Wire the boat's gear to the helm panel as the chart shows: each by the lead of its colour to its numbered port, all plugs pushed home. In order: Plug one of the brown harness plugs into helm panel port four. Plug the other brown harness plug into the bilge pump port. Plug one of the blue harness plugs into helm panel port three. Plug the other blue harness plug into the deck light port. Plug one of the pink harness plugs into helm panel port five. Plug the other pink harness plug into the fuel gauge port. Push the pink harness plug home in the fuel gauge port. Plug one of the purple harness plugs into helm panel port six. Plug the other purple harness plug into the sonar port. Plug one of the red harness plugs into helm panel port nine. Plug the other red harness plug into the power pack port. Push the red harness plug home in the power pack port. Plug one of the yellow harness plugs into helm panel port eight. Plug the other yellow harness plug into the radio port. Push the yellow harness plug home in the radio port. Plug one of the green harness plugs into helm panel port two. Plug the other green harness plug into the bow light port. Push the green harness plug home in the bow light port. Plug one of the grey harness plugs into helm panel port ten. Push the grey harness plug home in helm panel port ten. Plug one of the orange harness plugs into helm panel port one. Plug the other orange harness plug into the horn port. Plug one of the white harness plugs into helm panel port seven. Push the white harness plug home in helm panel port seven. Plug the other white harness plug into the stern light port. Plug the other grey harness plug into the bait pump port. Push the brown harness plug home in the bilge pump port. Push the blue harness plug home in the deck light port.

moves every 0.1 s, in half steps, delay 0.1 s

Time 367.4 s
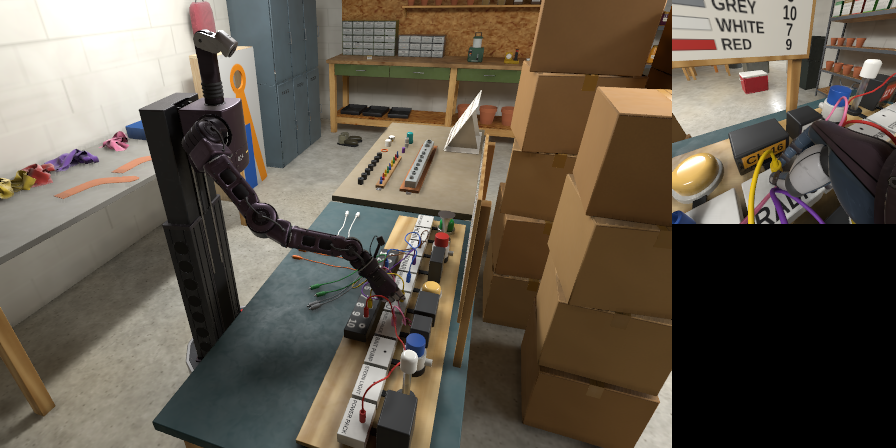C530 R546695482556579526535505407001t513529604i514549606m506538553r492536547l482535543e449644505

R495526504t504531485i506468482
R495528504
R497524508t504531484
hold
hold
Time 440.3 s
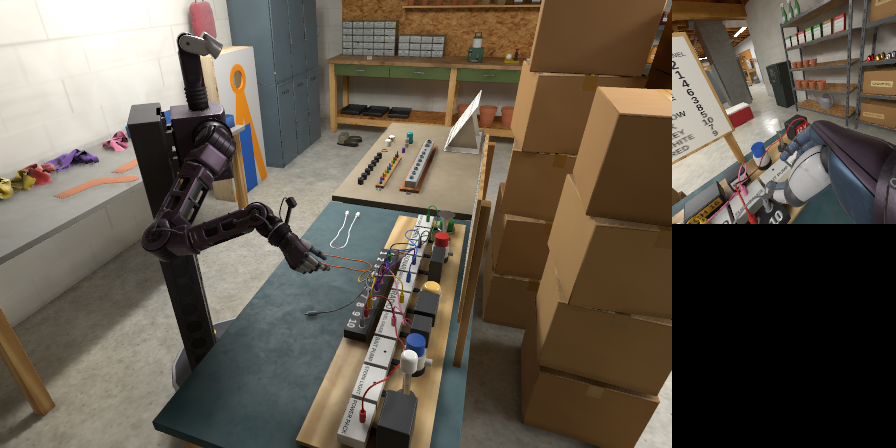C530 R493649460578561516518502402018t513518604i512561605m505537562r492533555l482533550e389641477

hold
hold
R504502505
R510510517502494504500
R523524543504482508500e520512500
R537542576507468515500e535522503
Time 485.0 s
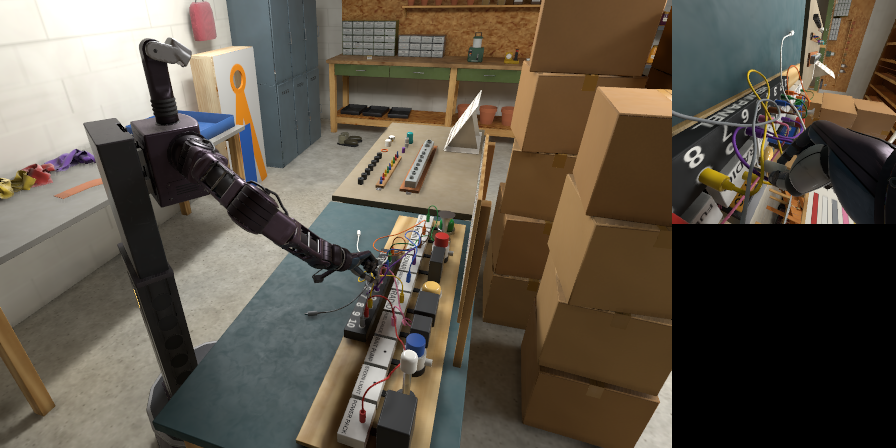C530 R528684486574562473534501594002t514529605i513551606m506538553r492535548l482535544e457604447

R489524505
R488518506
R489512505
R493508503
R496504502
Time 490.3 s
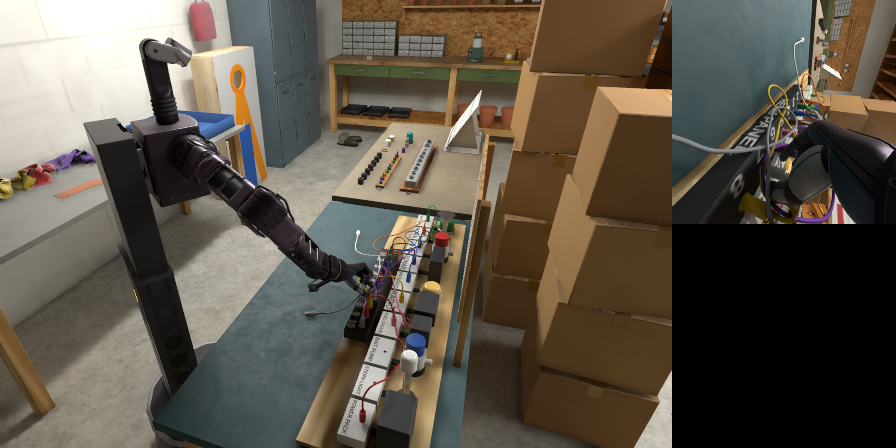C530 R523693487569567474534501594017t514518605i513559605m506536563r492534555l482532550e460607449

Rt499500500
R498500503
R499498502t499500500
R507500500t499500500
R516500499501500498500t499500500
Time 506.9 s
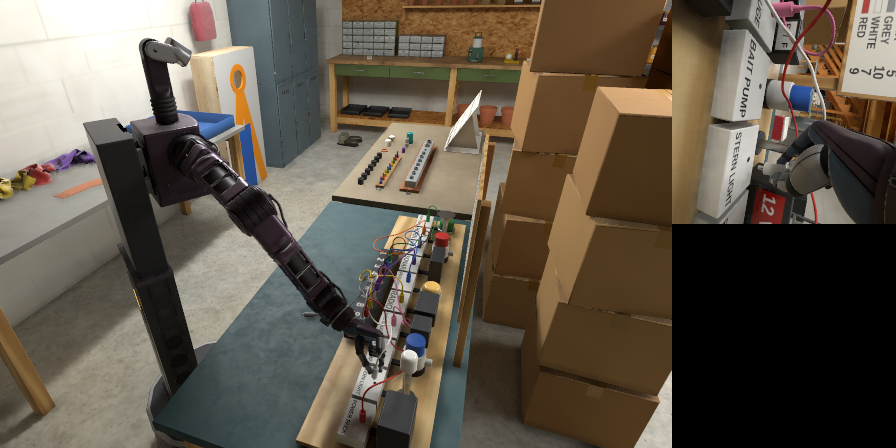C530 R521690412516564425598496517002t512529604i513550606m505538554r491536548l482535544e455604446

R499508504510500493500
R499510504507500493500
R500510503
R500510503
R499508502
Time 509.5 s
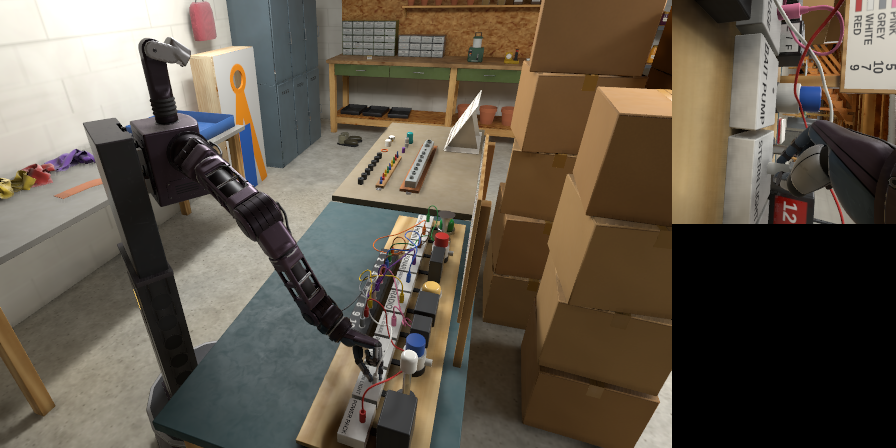C530 R521696413520568429598489517002t508530604i513552606m505538553r491536547l481535543e458609448

Rt501490500i499509499m500500502r500500501l500500501
Rt503489500m500500503r500500503l501498503
Rt504492500i500504499m500499503r500498505l500499503
Rt503497501i500499500m500499506r500499503l501498503
R500498503m500499506r500498503l501499504
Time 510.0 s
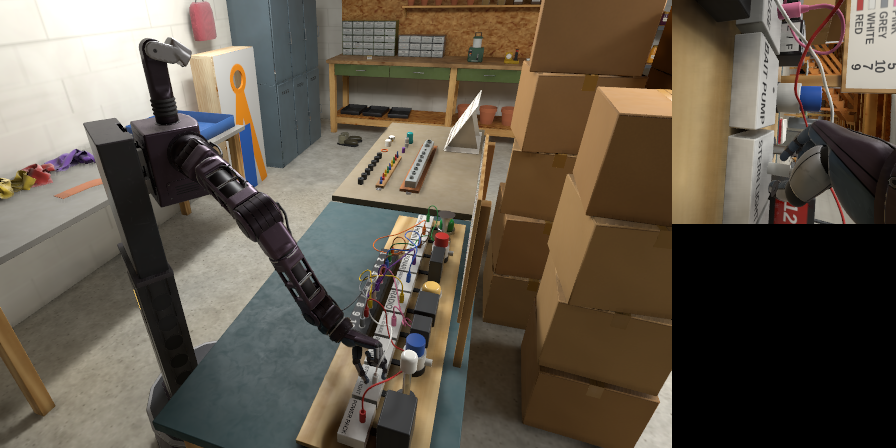C530 R521696412519568429598490517017t511519604i512560605m505537556r491535551l482534546e458609448

Rt501501500i500499500r500499503
hold
R499498504m500500501r500500502l500500501
Rt501500500m500500501l500500501
Rr500500501
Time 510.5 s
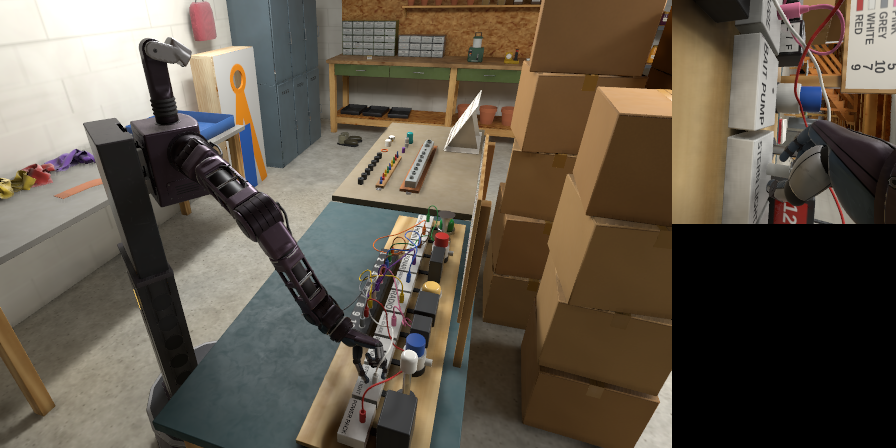C530 R521696413519568429598490517015t512520604i513559605m505536562r492534555l482532549e458609449

hold
R497490508t500498500i500501500
R495476521
R490462535
R488452545
R478448545
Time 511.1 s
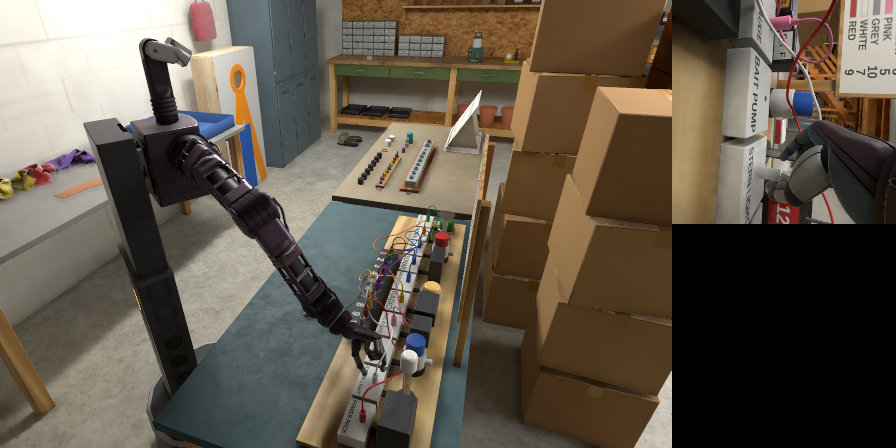C530 R520691417519568429598490517017t512518604i513560605m505536562r492534555l482532550e454603445

R462446539
R450448533
R445448529
R454458524e460466481
R476478513
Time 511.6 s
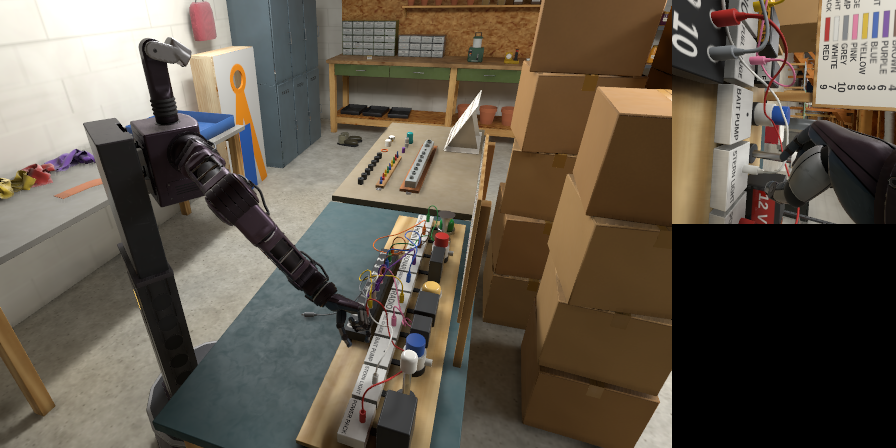C530 R509678427519568429598490517017t512518604i513560605m505536562r492534555l482532550e444591439

hold
R502500501
hold
hold
hold
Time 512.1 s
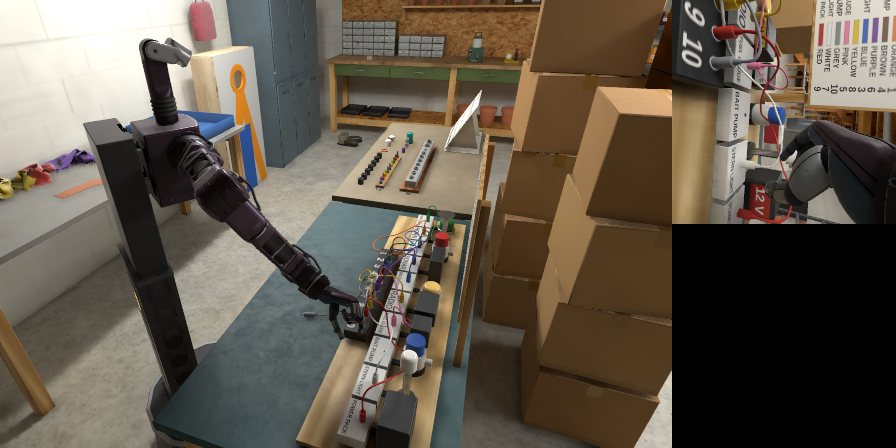C530 R508676427519568429598490517017t512518604i513560605m505536562r492534555l482532550e443591439

R497500500
hold
hold
hold
B497498500
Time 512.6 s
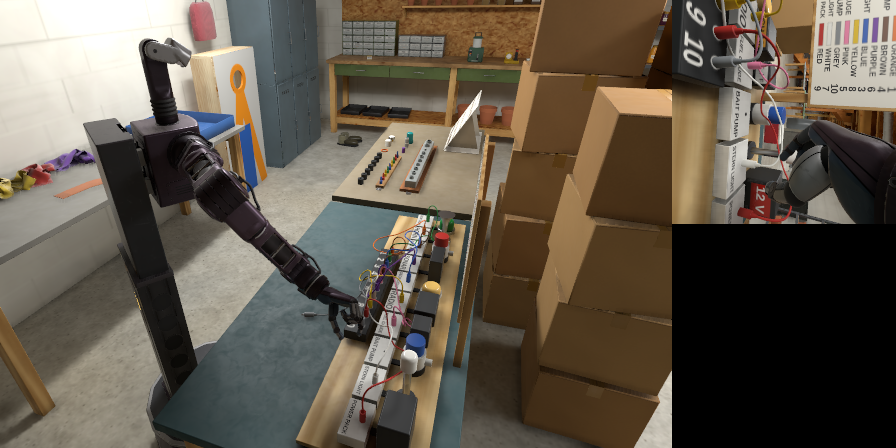C530 R507676427519568429598490517017t512518604i513560605m505536562r492534555l482532550e443591439

B488492500
B474483500
B462474500
B455469500
B452467500
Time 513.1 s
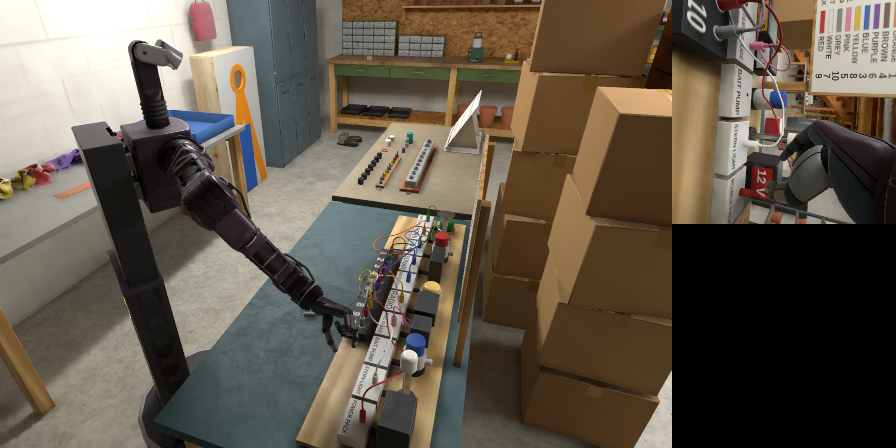C530 R501676411519568429598490517017t512518604i513560605m505536562r492534555l482532550e437591423

B455469501
B461474501
B473482500
B486491500
hold
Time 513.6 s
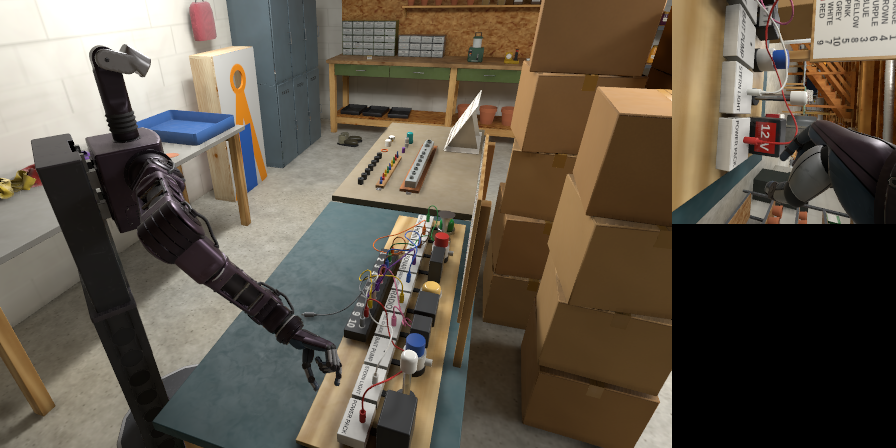C530 R494676391520568429598489517017t512518604i513560605m505536562r492534555l482532550e430591404

hold
hold
hold
hold
hold
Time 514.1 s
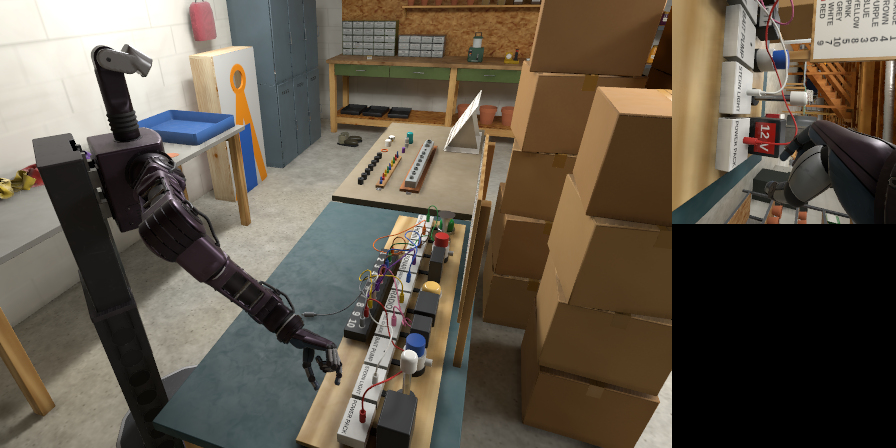C530 R494676392519568429598490517017t512518604i513560605m505536562r492534555l482532550e430591404

hold
hold
hold
hold
R497502525508492503500
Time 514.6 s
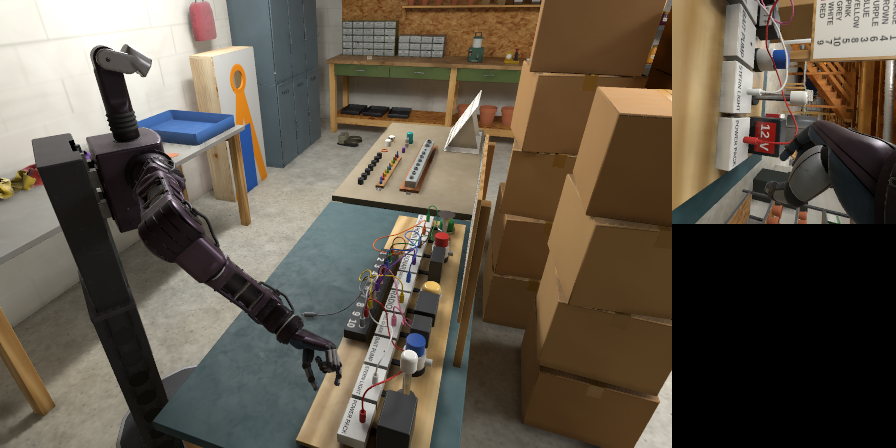C530 R494676393519568429598490517017t512518604i513560605m505536562r492534555l482532550e430591404

R494504550517482504500
R491504565523474506500
R490504566523472509500
R491504565526470511500
R493504561525470513500
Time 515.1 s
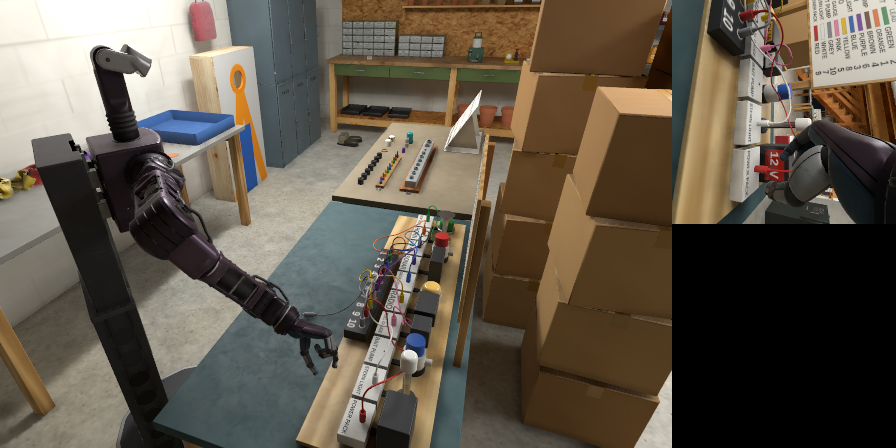C530 R493678408527581448593491535017t512518604i513560605m505536562r492534555l482532550e427588403

R493504559525470513500
R494506560524470515500
R495504555524472517500
R496504554524470517500
R496504551522470518500
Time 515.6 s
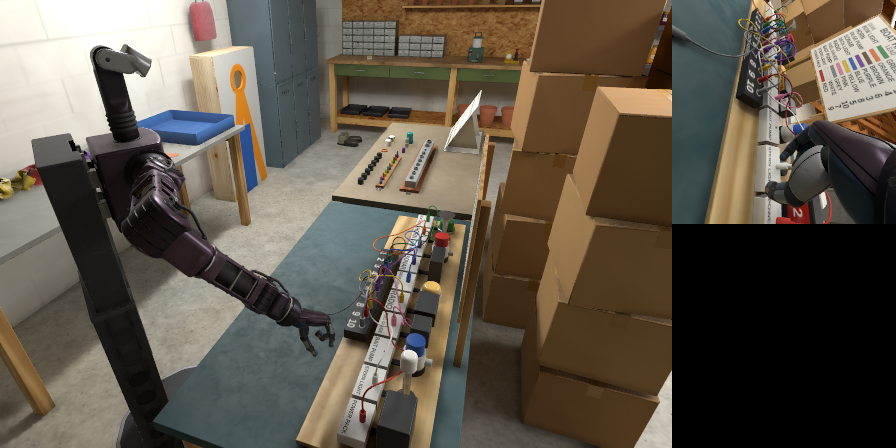C530 R491680423526593474582493557017t512518604i513560605m505536562r492534555l482532550e424588402

R496504554520470520500
R496504554520472520500
R497504552519472521500
R497504552518470523500
R497506552517470524500
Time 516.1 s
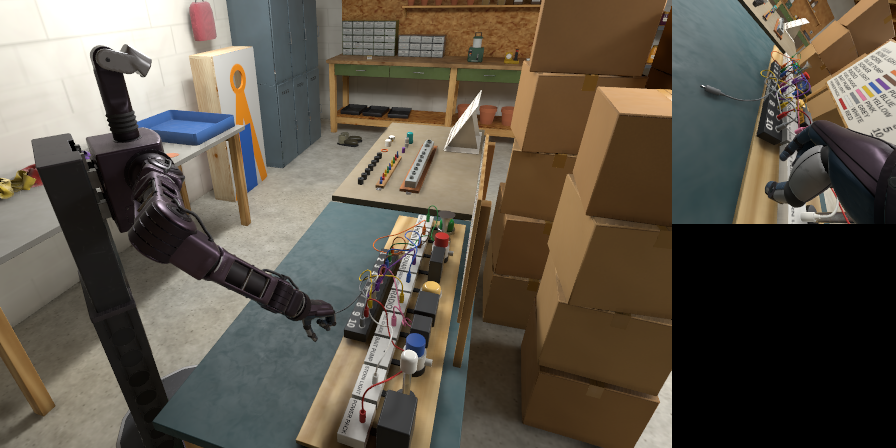C530 R490682436512599495566495575017t512518604i513560605m505536562r492534555l482532550e428591403

R498506555517472524500
R499506556516472526500
R498506555513472526500
R497506557511470525500
R497506559510470527500
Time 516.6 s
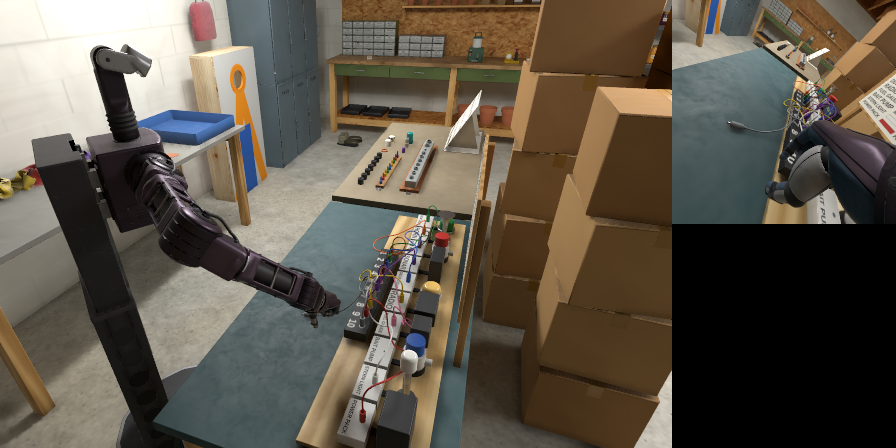C530 R489683450489599509545497589017t512518604i513560605m505536562r492534555l482532550e438597408

R499508560510472527500
R498510562507472527500
R498512562506472529500
R498518565505472528500
R497526566505472528500
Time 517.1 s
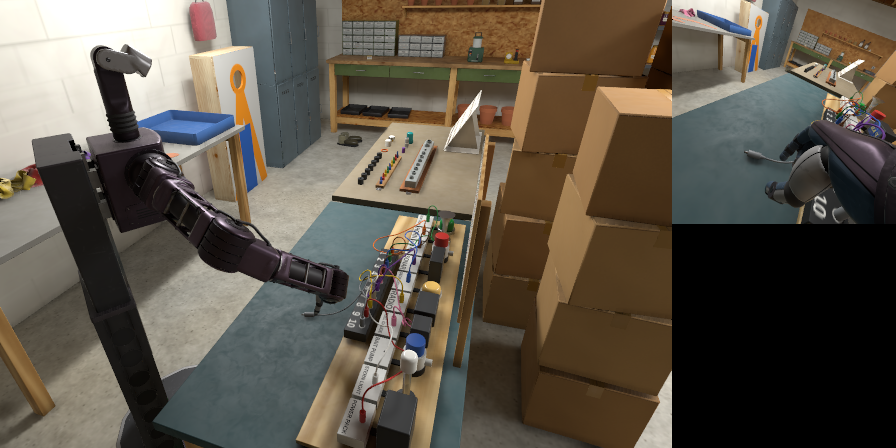C530 R488686465463592510522499598017t512518604i513560605m505536562r492534555l482532550e451609419

R495534565501474526500
R495538558501478523500
R496542547498484516500
R494542535499490509500
R495526521
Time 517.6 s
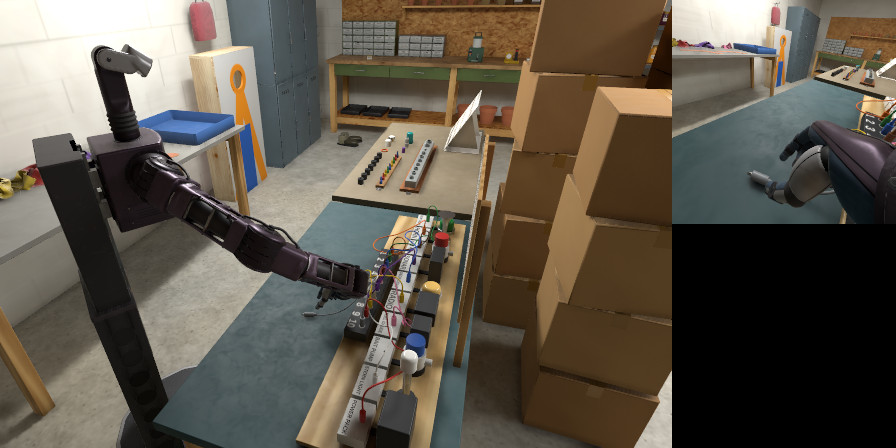C530 R487696478446584503505500600017t512518604i513560605m505536562r492534555l482532550e461622437

hold
hold
R497498500500500500500
hold
R499500502
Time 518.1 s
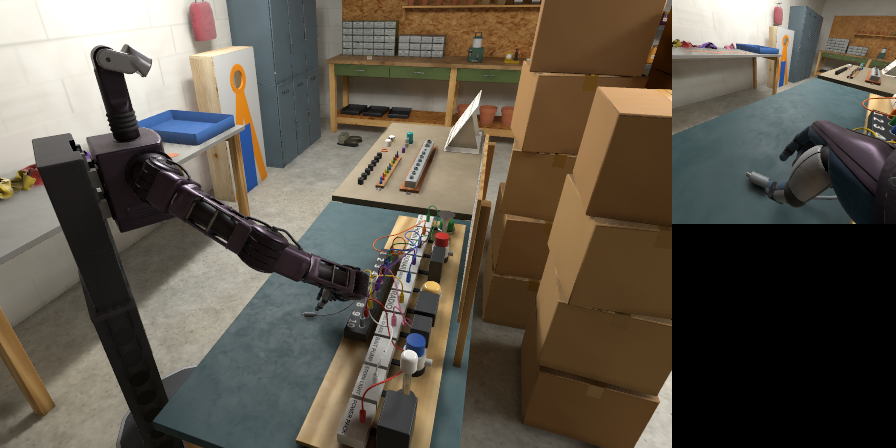C530 R486697479446584502504500600017t512518604i513560605m505536562r492534555l482532550e461623438

hold
hold
R487518501t500501500
R477538501500502500500t501506499i501495499e497512505
R472546502t500500501i500499500
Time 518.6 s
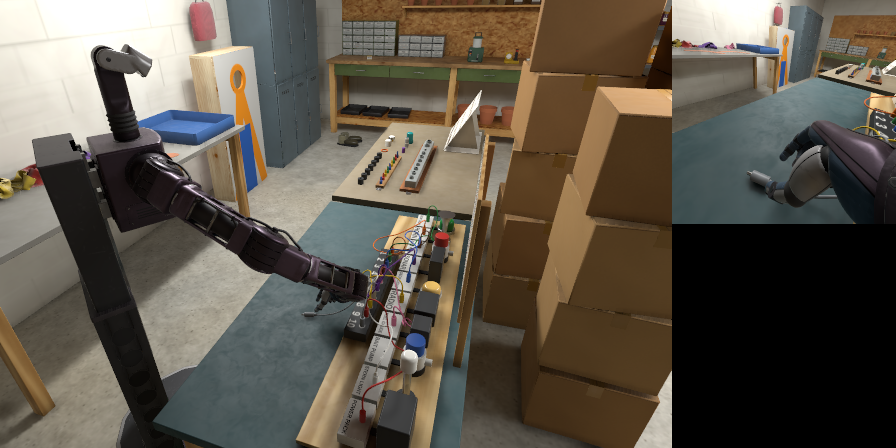C530 R484701479445584503505500600015t513519604i513559605m505536562r492534555l482532550e461625439

R477540501t500505499i500495499m500500499
R483532500t500503501i500498501m500501500
R490524500t500504500i500497500
Rt500503500i500497500m500500501
R497504500t499504500i500495500
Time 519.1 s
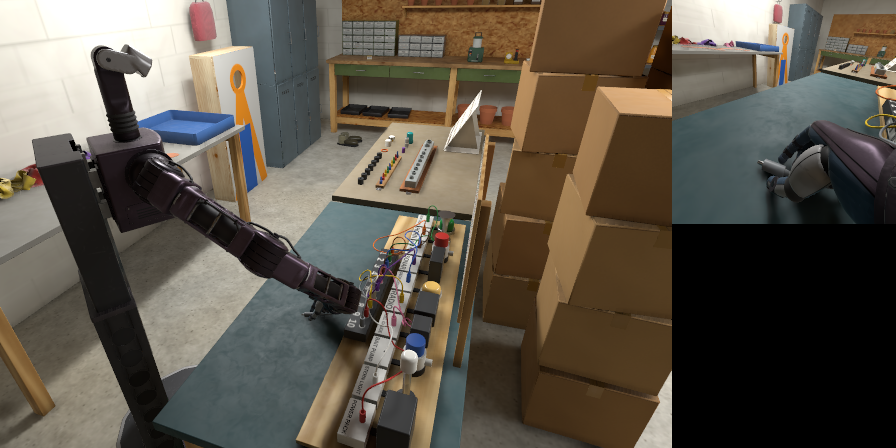C530 R481708479445584503505500600009t514524604i513555605m506537562r492534555l482532550e460628441

hold
Rt499504500i500496500
Rt498506500i500495500
Ri500494500
R497504500t498506500
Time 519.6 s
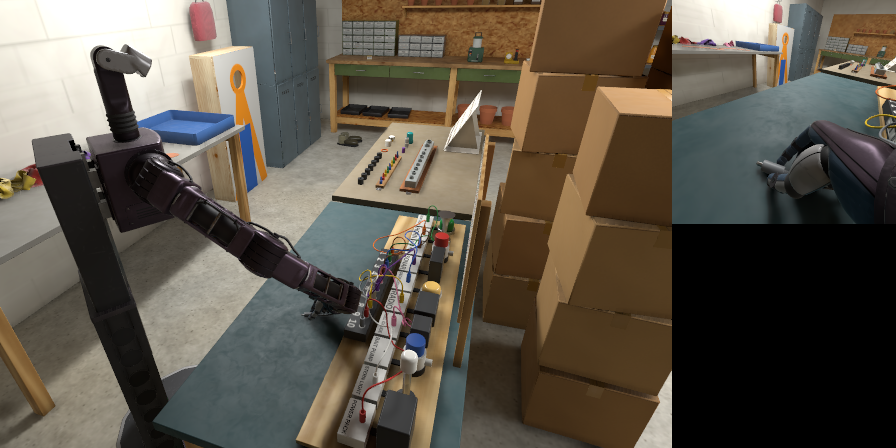C530 R481708480445584503505500600004t514526605i513551606m506536563r492534555l482532550e460628441

Rt499507498i501494498m500500499
Rt500514495i502488495m500500497r500500498l500500498
Rt500519492i503483492l501500498
Rt500518493i503484493m500500497r500500497
Rt500519493i503483493m500500497l501501498
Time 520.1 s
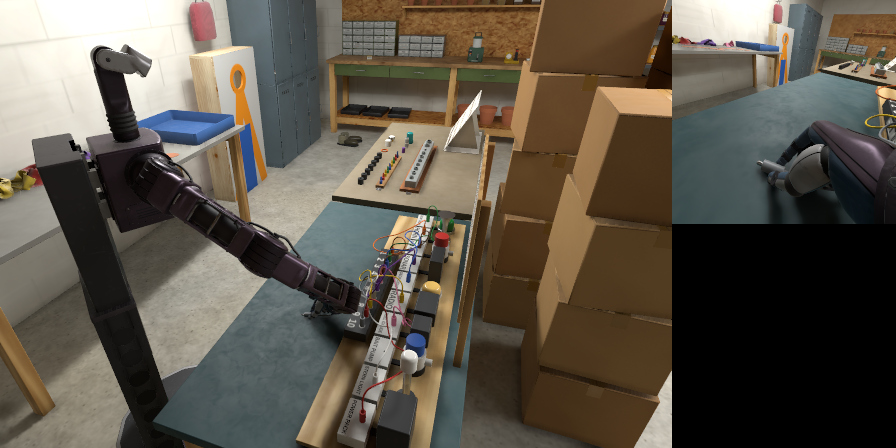C530 R481708480445584503505500600002t515528605i513549605m506537559r492534553l483533548e460629441

Rr500500498
hold
Rm500500497r500500498l500500498
R497500500
R498484499
R501462496500500497500m500500498r500501498l500500498
R511440488499500487500t500513496i502487496
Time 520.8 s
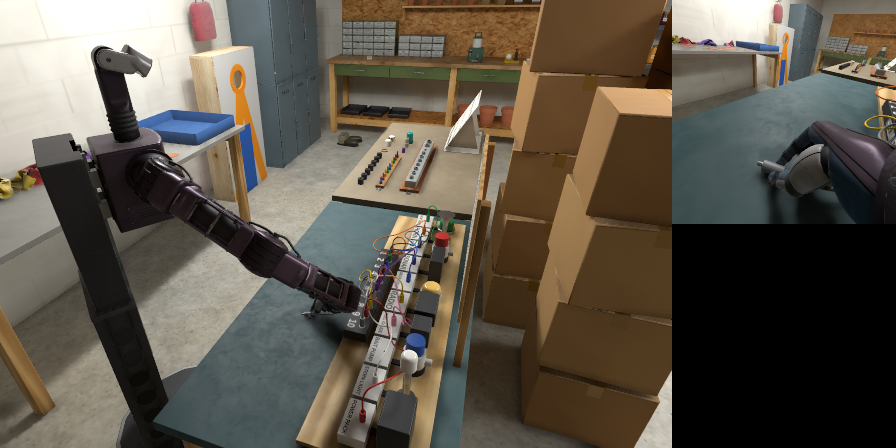C530 R481705479446584503505500600002t514528605i513549605m506537555r492534550l482533545e460626438

R518428481500500476500t499509498i501492498m500501498r500501498l500501499
R524428473499498467500m500501499r500501499
R526436470498498462500t500509497l500501500
R530446468499498460500i502490497m500500501
R533456464499498460500
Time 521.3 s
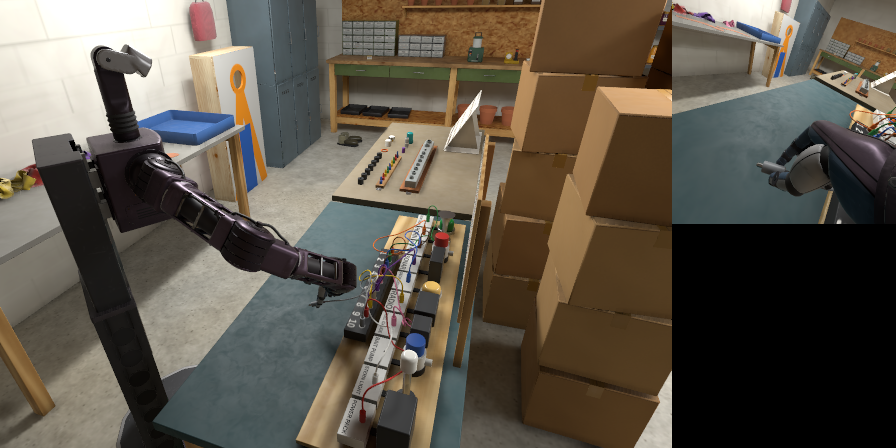C530 R489689472472596501504500600003t513528605i513550606m506538553r492535548l482534543e454611423

R536464464499500460500
R536472464499500460500
R537478462499498460500
R537482462499498460500t502510498i501491497
R537484462499498460500
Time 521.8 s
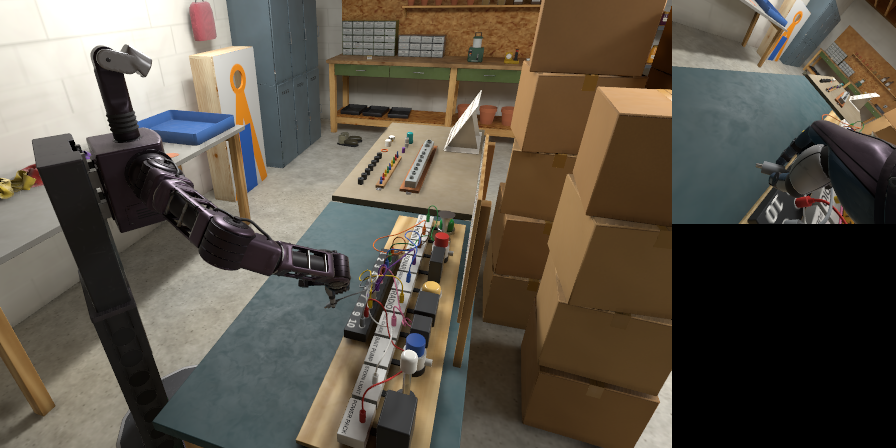C530 R500683462507600500503500600003t513528605i514550606m506538554r492535548l482534543e447604415

R534484463499498460500
R535486461500498458500
R537486462500500458500
R538486461499500460500
R538486461499498460500
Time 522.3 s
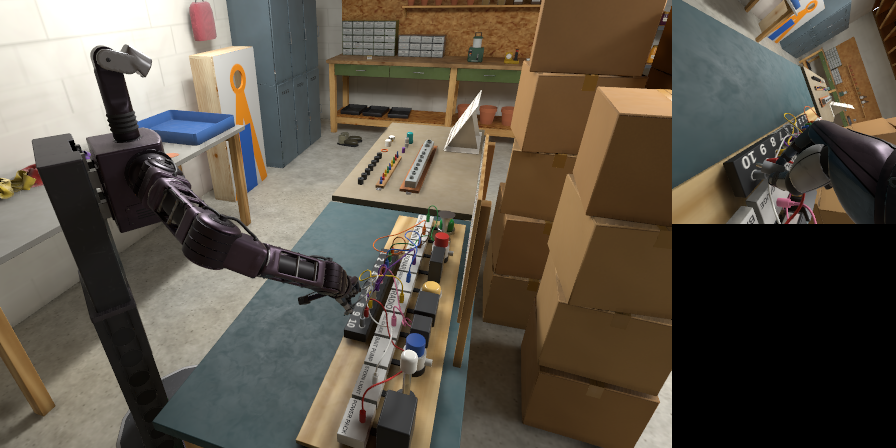C530 R510679452542591500502499600003t513528605i514550606m506538554r492535548l482534543e442601411

R541488460500498458500t503509497
R543490460500498458500
R546500456499498460500
R547512455499498460500
R542530461499500463500t501510497i501490497
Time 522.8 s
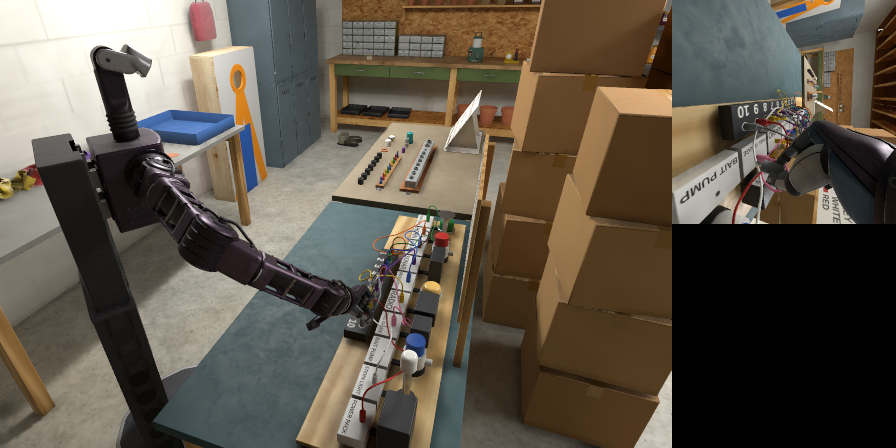C530 R522678440570571501499499600003t515528605i514550606m506538554r492535548l482534543e443603412

R536544467499500470500t501512496i501488496
R525548479500500480500t501514495i502487495m500500499r500501499
R513542489t501512496i502488496l500501499
R505528496t501513496i502487495
R500512500t501509497i501491497
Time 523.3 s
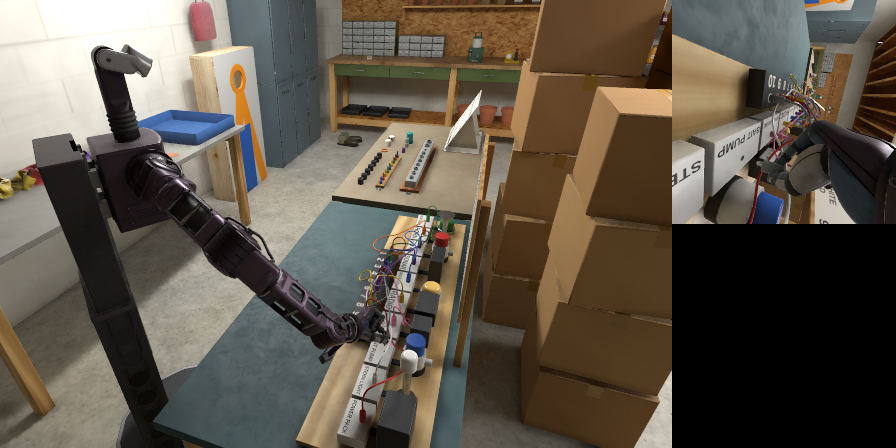C530 R529688435580560501499499600002t515528605i513550606m506538553r492536547l482535543e450612419

hold
R499500502m500500501r500500501l500499501
hold
hold
hold
hold
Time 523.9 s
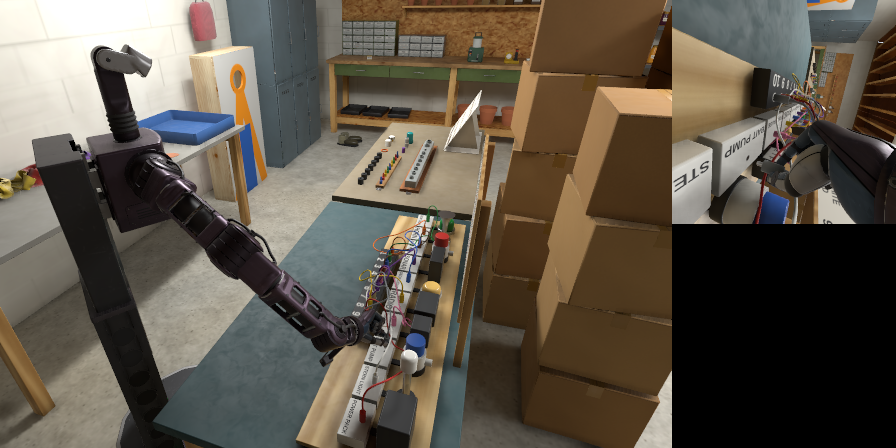C530 R529689435580560501499499600003t514528605i513550606m506538554r492536548l481534544e451612420

hold
hold
hold
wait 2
R495504504503500495500
R495508504507500493500
